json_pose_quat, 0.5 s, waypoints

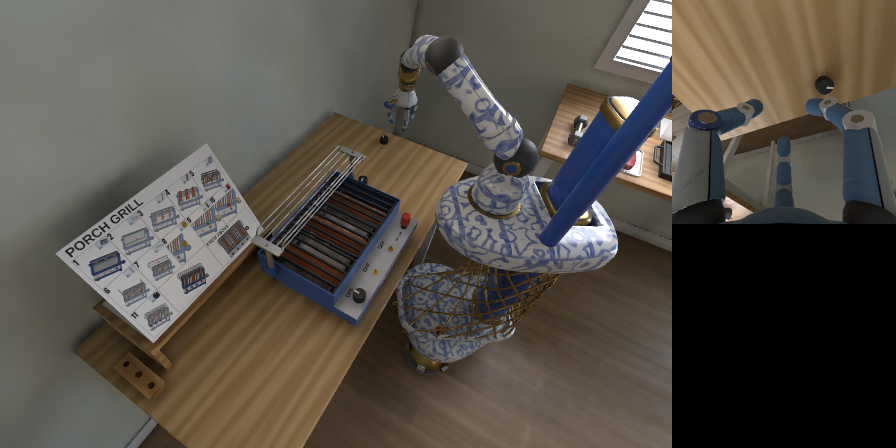R 303 -436 158, -5 -1 -100, 13 -99 1, 56, tips 0 -36 147, 31 18 147, -31 18 146. Base. Camera 558 800 1020, -1 -63 -77, -100 -2 3
{"arm": {"position": [0.303, -0.436, 0.158], "rotation": [0.005, 0.997, 0.066, -0.026], "gripper": 0.056, "thumb": [0.000, -0.036, 0.147], "index": [0.031, 0.018, 0.147], "middle": [-0.031, 0.018, 0.146]}, "base": [0.000, 0.000, 0.000]}

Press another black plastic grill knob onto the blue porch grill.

{"arm": {"position": [0.310, -0.449, 0.140], "rotation": [0.002, 0.955, 0.295, -0.023], "thumb": [0.000, -0.035, 0.147], "index": [0.032, 0.018, 0.147]}}
